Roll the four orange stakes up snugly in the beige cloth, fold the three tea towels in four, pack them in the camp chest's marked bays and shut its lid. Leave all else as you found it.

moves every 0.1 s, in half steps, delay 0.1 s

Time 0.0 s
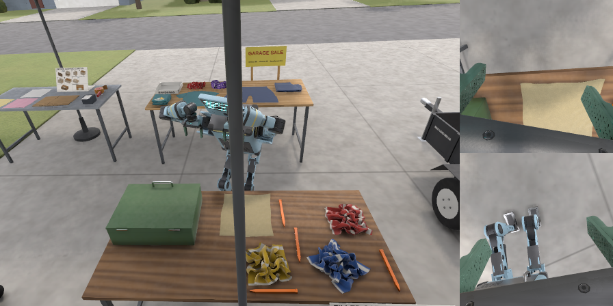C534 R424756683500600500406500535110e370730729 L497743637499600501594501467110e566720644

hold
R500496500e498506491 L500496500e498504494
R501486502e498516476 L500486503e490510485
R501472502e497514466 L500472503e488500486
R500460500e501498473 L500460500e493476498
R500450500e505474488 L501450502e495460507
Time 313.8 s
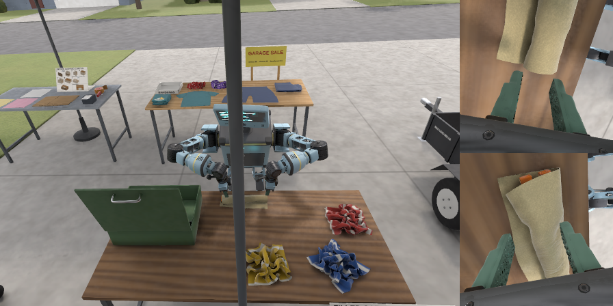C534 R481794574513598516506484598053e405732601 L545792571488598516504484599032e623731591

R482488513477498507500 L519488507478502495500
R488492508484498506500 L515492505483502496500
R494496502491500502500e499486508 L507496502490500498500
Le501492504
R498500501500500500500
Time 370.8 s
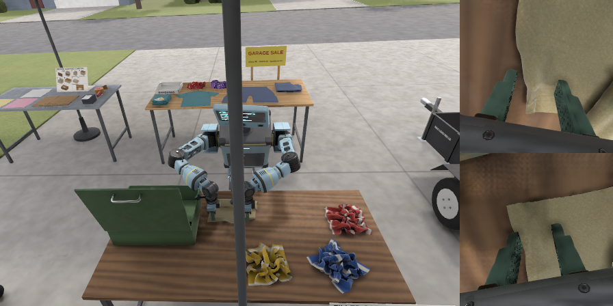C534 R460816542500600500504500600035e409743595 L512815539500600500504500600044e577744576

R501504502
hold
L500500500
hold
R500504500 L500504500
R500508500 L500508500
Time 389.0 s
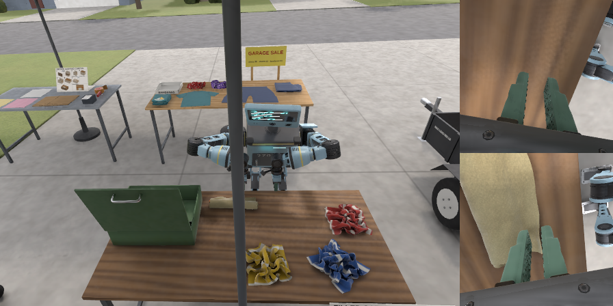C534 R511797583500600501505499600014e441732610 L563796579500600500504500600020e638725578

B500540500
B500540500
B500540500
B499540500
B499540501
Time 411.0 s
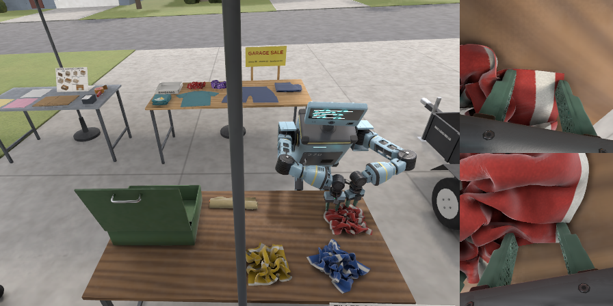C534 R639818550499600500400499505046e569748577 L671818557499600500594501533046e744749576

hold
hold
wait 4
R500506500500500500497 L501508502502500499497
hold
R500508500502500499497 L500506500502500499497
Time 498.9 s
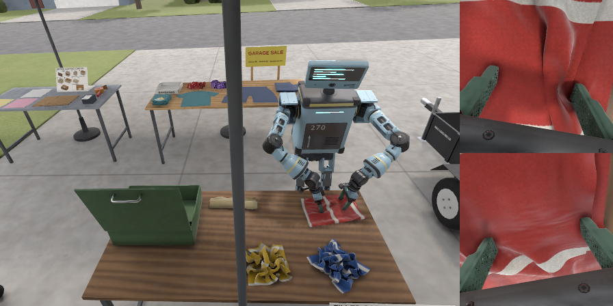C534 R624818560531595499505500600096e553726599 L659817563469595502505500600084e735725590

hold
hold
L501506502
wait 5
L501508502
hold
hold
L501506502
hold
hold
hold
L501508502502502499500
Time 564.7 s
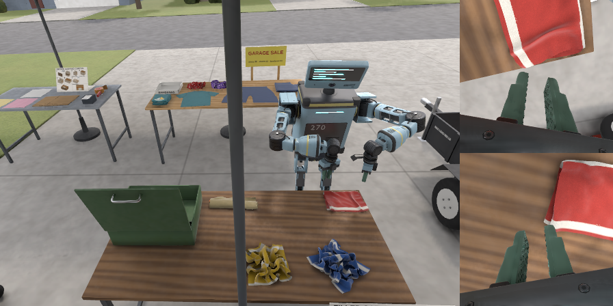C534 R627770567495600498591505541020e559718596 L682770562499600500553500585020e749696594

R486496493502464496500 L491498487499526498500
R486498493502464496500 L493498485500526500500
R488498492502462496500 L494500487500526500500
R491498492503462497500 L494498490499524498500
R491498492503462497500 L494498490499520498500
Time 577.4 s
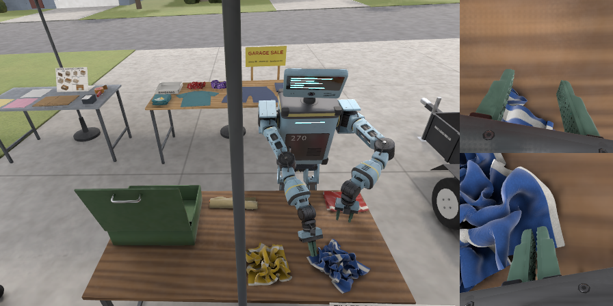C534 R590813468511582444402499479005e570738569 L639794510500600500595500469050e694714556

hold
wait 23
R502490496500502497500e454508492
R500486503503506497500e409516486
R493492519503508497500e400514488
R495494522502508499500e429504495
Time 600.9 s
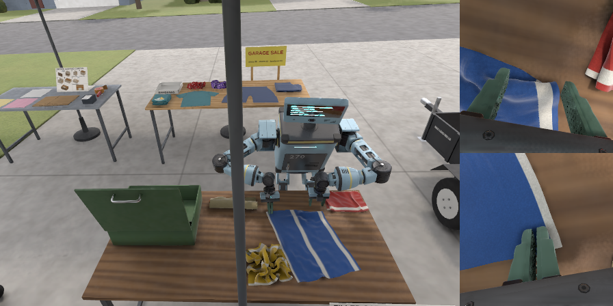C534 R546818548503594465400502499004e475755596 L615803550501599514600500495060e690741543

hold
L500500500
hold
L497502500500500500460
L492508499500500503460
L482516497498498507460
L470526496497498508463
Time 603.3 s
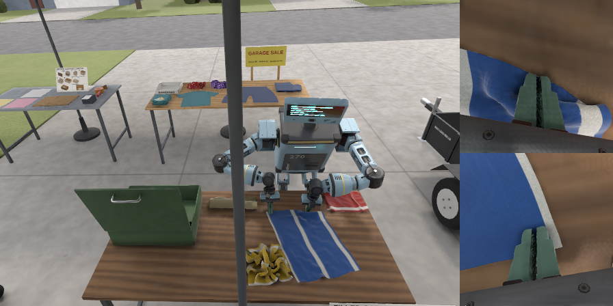C534 R546818548502594465400502499004e475755596 L603817549491599510599510496003e684751544

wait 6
L500502500
hold
hold
L501502502
L507504502
L515502505
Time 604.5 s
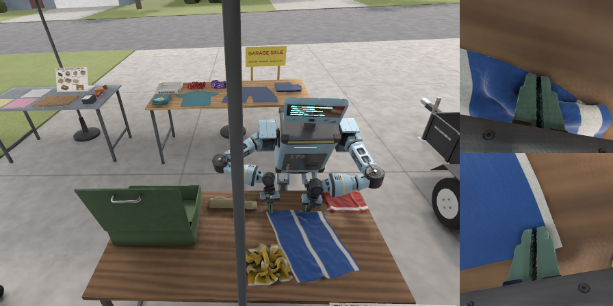C534 R546818548502594466400502499004e475755596 L603817550491599510599510496003e684750544

L521502509
L523504509
L526502509503500500500
L528502511
L528504511
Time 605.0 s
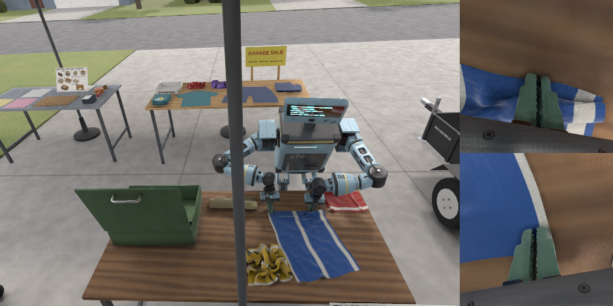C534 R546818548503594466400502499004e475755596 L608817551490599510599510496003e689750544

L526504512
L526502512
L526502512
L526504512
L523502512
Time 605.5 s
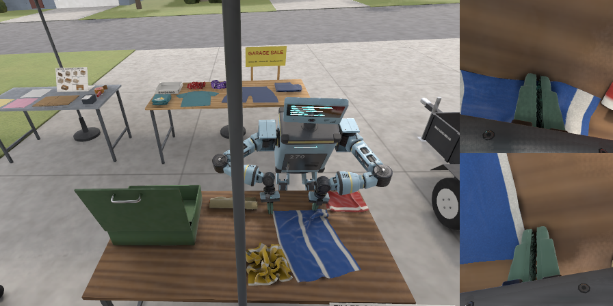C534 R546818548503594466400502499004e475755596 L616817555490599511599510496003e697750546

L518502508
L511502507
L505502503
hold
hold
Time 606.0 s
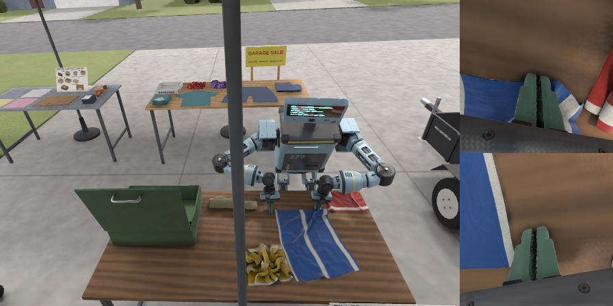C534 R546818548503594466400502499004e475755596 L619817556490599511599510496003e700750547

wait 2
R500490497e501500507 L502492499e501502504
R500472497497500500500e502492511 L500476497e503496510
R500456497e503480516 L499458496497500500500e505482515
R500446497e505470515 L499446498497500500500e503470516
R500444497498500501500e505464515 L499444498e502462517
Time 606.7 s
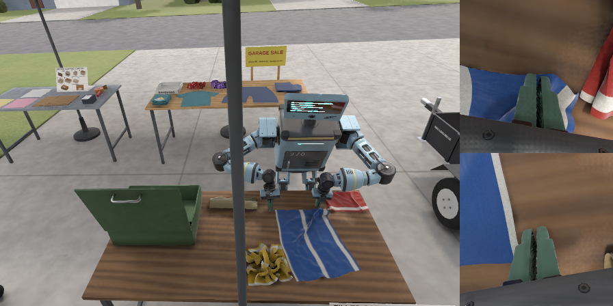C534 R546808547503593464400502499004e475751599 L619809556491599509599510496003e701746550

R500450500e505460515 L499450498e500458518
R500454500499500498500e505458515 L500454500498500501500e500454518
R500460500e505460515 L500458500e500458518
R501466502500500500500e506464513 L500466500e498462520
R500464500e509464513 L500464500e497460524
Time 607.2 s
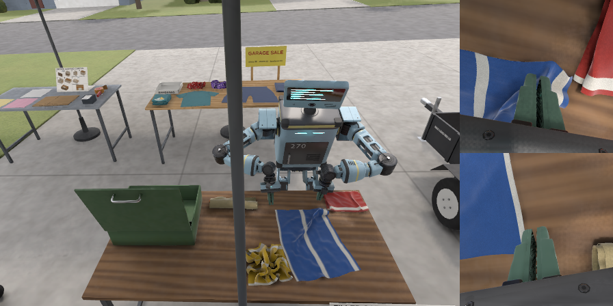C534 R546797547503593463400503499004e476742602 L619797555490599508599510496003e701737554

R500466500e510464518 L501466502502500499500e497460527
R501476504503500500500e511468519 L501474504e495466531
R501494507504500499500e513480518 L501492507504500499500e493482529
R500506506504500499500e508496512 L500506506e497500518
L500510503503500500500
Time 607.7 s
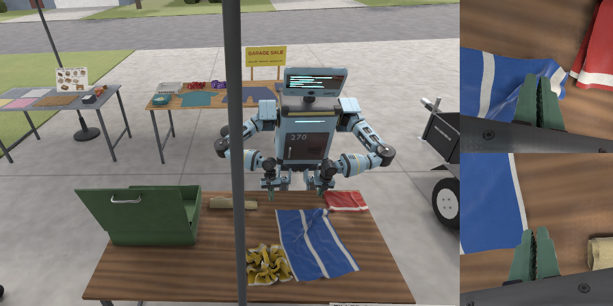C534 R546791548503594465400503499004e480734607 L619791556491599511599510496003e699728562

R500502500
L500492497
hold
R500498500500504500540 L502498499500496500540
R502500499502510499540 L502500496499490498540
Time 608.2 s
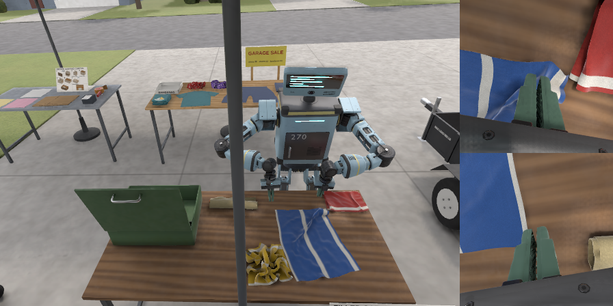C534 R546792548503594466400503500004e479735607 L619792556490599511599510496004e700729562

R503504497503518497535 L503504495499482498536
R506506498505528496500 L505506493499472498500
R506508498506534495500 L507508489500466497500
R507508496508536493500 L507508489499466496500
R507510496508536493500 L507508489499466496500
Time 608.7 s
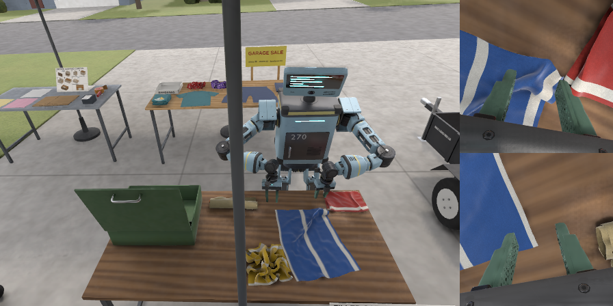C534 R547794547498595470404506526046e483738604 L621794554491599508597507522046e701730563

R507510499506534495500 L508508491499466496500
R507510499506534495500 L508508491499466496500
R509508498506534495500 L507508489499466498500
R506508498506536495500 L507508489499466498500
R509508498508536493500 L508510491499466496500
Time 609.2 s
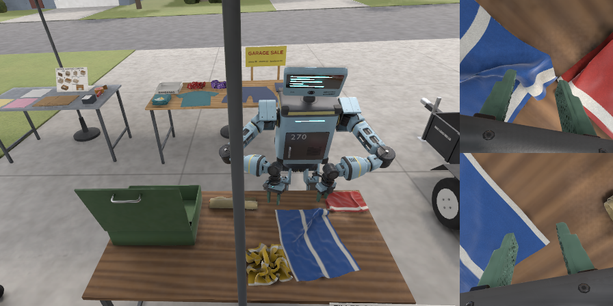C534 R549796547495597476416508554046e487742601 L622796552491599505587505549046e701732564

R509510498508534493500 L508510491499466496500
R509508498506534495500 L508508491500466497500
R507508499506536495500 L508508491499466496500
R509510498506534495500 L508508491499466496500
R509510498508534493500 L507510489500466497500
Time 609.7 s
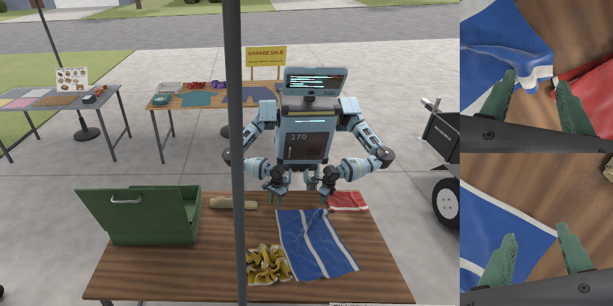C534 R551799547493599485439508579046e491746598 L624798549494600502567502574046e702734564

R509508498508534493500 L507510489500466497500
R507508499506536495500 L508508491497466497500
R509508498506536495500 L508508491497466497500
R509510498506534495500 L508508491499466496500
R509510498506534495500 L508510491499466496500
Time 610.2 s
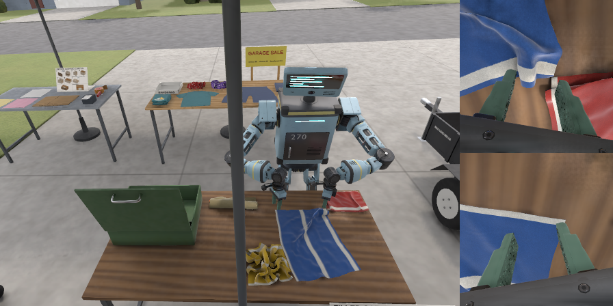C534 R554802546495600493472505596046e496750597 L627801546497600500536501593046e702736565

R509510498508536493500 L506510492499466496500
R509508498508536493500 L506508492500466497500
R509508498506532495500 L506506492500470497500
R507506499505524496500 L508506493499476498500
R504504499503514497500 L505504496499484498500
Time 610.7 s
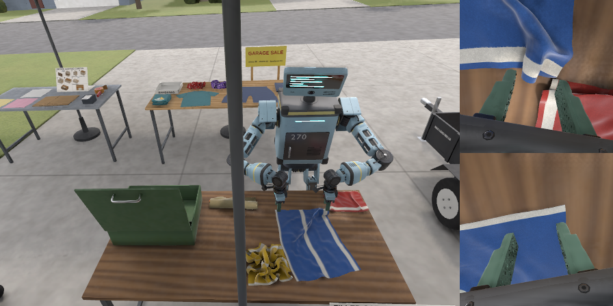C534 R556804546499600500502500600046e499753596 L629803544500600500508500600046e701739566

R502502499502506499500
R502500499500502500500
hold
hold
R498506501493500501500 L500506500494500500500
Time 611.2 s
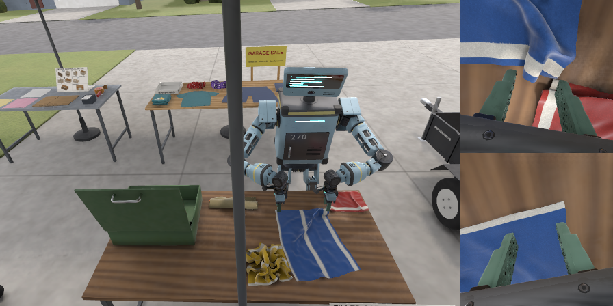C534 R557804545500600501505499600046e500754596 L629804544501600500505500600046e701739566

R498512501486500502500 L500514500487500500500
R498518501479500500500 L504520502479500503500
R497522500473500499500 L506524500474500504500
R498530501477500501500 L503528500479500503500
R498534501484500500500 L500532500484500500500
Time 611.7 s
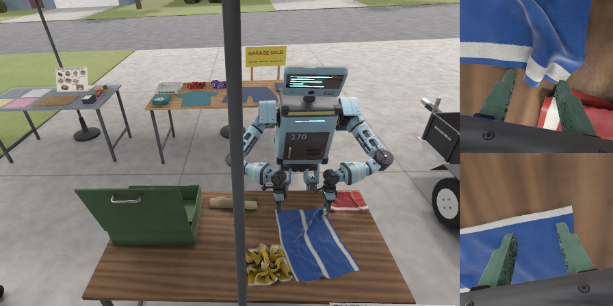C534 R556810546499598482505518598046e496756602 L630809544499598482504518598046e704742569

R500530500 L500530500
R500522500 L500524500
R500512500 L500514500
hold
hold
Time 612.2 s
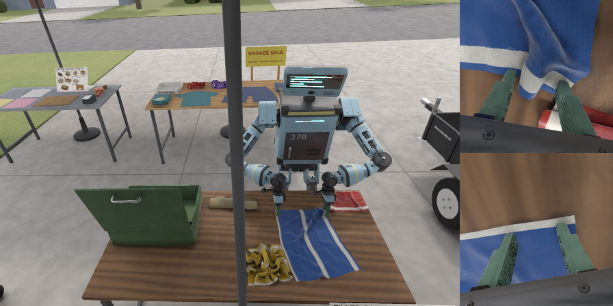C534 R556815546499598479505521598046e496757604 L629814544499598479505521598046e703744570

R500500500
R500504500 L500502500
R500506500 L500506500
R500508500 L500508500
R502508499 L500508500
R502508499 L500508500
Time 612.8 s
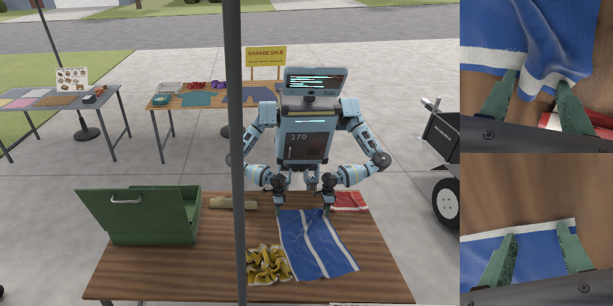C534 R556816546499598479505521598046e496758605 L629816544499598479504521598046e703745570

R500508500 L500508500
R500498500 L500500500
hold
hold
hold
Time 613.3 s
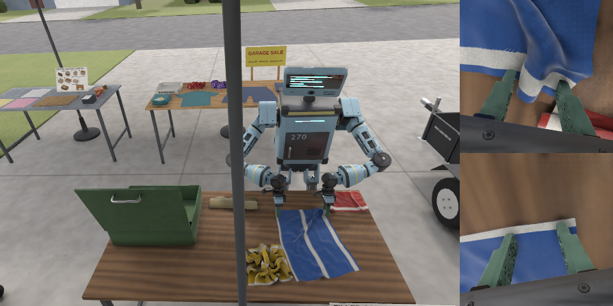C534 R556817545499598479505521598046e497758604 L629816544499598479505521598046e703745570

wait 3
R500502500 L500502500
R500504500
R500506500 L500504500
R498506501 L500504503
R497506508 L498504507
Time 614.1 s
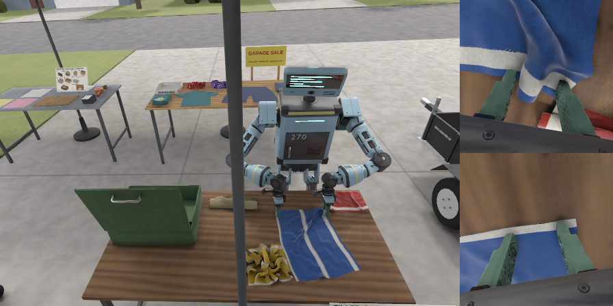C534 R556817545499598479504521598046e497758605 L629816544499598479504521598046e703745570

R490506516 L496504514
R485504526 L492504525
R482504531 L489504530
R482504534 L489502533
R482504534 L489504533
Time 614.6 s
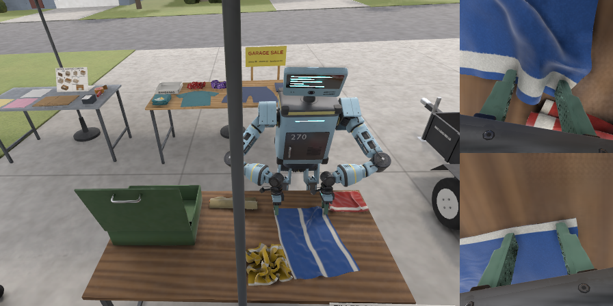C534 R554817550499598479504521598045e493757608 L628816548499598479504521598045e703746571

R485504534 L490502532
R485504534 L492502533
R487504534 L493504535
R489504536 L493504535
R490504538 L493502535
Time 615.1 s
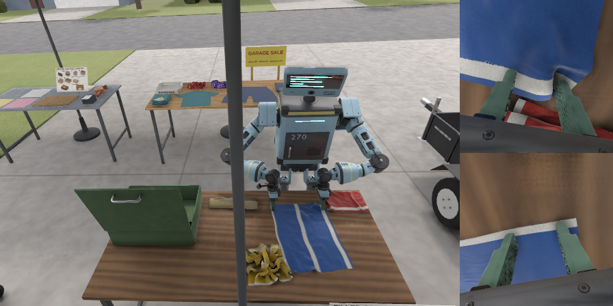C534 R550817559499598479504521598045e488755614 L626816557499598479504521598045e702749572

R490504535 L493502535
R492504528 L495504528
R494504521 L497504518
L499504511
L500504506500502500500
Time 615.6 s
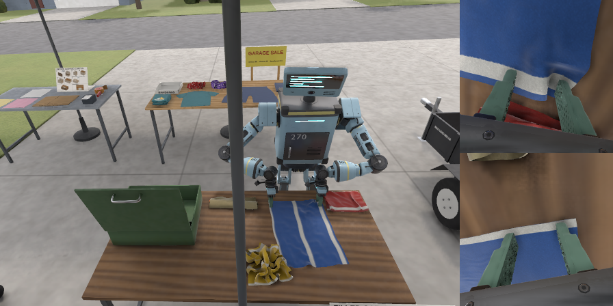C534 R548817566499598479504521598045e485753619 L624816564499598479504521598045e701751573

hold
hold
R500506503503500500500 L501504502502500499500
R500506503508500501500 L501506502507500499500
R498508504513500500500 L500506500513500500500
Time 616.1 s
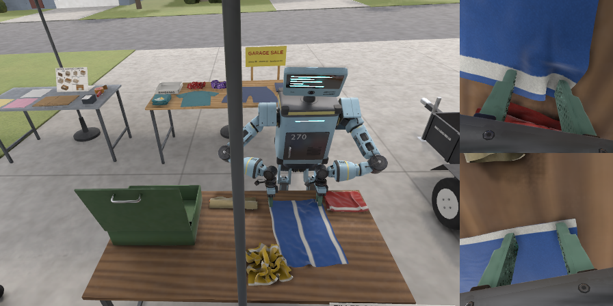C534 R548817566499598480505520598045e485753618 L624816565499598480505520598045e701751573

R498506501513500500500 L500506500514500498500
R498506501514500501500 L500506500514500498500
R498506501516500500500 L500506500513500500500
R498506501514500498500 L500504500513500500500
R500504500513500500500 L501504502514500498500
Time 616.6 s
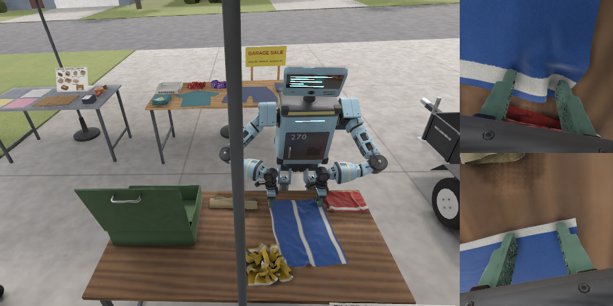C534 R548818567500600493505507600046e487754615 L624817565500600493505507600046e700750572

R500504500513500500500 L500504500513500500500
hold
hold
hold
L500502500
R498504501 L500504500
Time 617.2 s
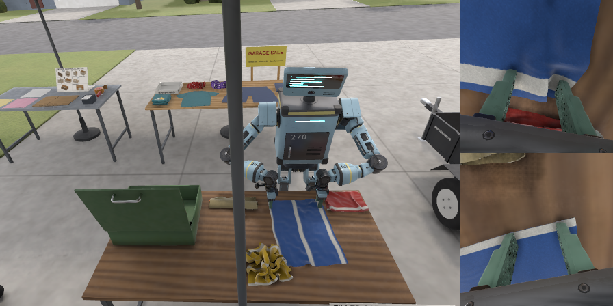C534 R548819567500600500505500600046e488754613 L624818565500600500505500600046e700750572

R498506501 L500506500
R500508500 L500508500
hold
hold
R498506501
hold
L500506500
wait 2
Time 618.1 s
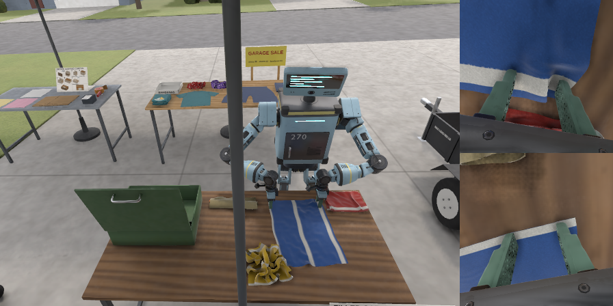C534 R548819567500600500505500600046e488754613 L624818565500600500505500600046e700750572

hold
R498506501501500502500 L500506500500500500500
L500506500502500499500
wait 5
R498506501502500499497 L501506502500500500497
hold
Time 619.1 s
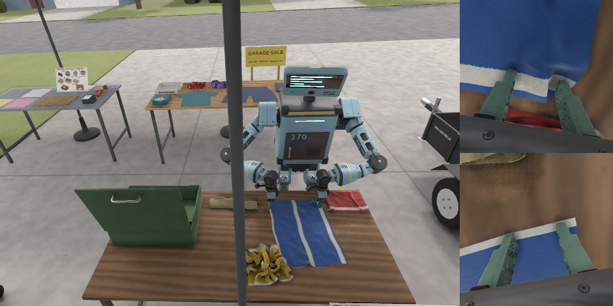C534 R548819567500600500505500600046e488754613 L624818565500600501505499600046e699750572

R500506503501500502497 L500506500500500500497
R500506503501500502500
R500506500500500500497 L500506500500500500497
hold
R498506501502500499497 L500506500500500500497
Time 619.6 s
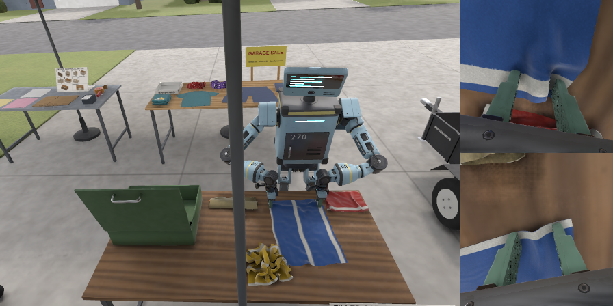C534 R548819567500600500505500600037e488754613 L624818565500600501505499600038e699750572

hold
R498506501501500502497 L500506500500500500497
hold
R500506500500500500497 L500506500500500500497
hold
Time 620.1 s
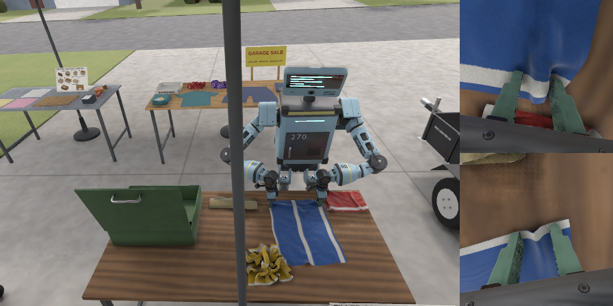C534 R548819567500600500505500600029e488754613 L624818565500600501505499600029e699750572

R498506501502500499497 L503506500500500500497
hold
R498506501501500502497 L502506499500500500497
hold
R500506503500500500497 L500506500502500499497
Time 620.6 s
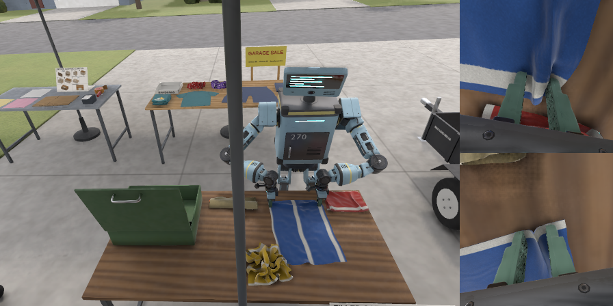C534 R548819567500600501504499600023e488754613 L624818565500600501505499600024e700750572

hold
R500506500502502499497 L500506500500500500497
hold
R500506500501500502497 L501506502500500500497
hold
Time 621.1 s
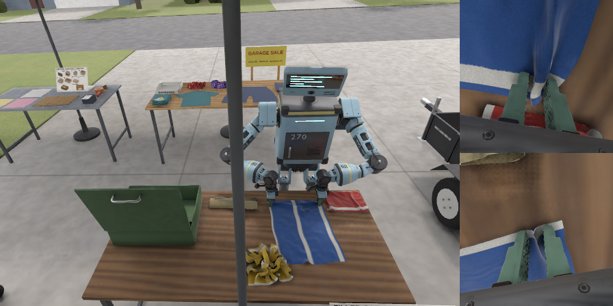C534 R548819567500600501505499600018e488754613 L624818565500600501505499600019e699750572

R498506501500500500497 L503508500500500500497
hold
R498506501500500500497 L502506499499498498497
hold
R498508501503500500497 L502506499502500499497
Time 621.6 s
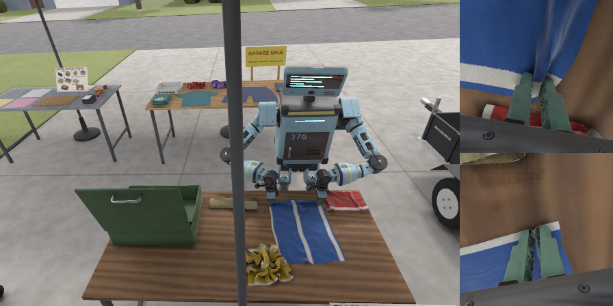C534 R548819567500600500505500600010e488754613 L624818565500600500505500600012e699750572

hold
R500506500500500500497 L500506500500500500500
L500506500500500500497
hold
hold
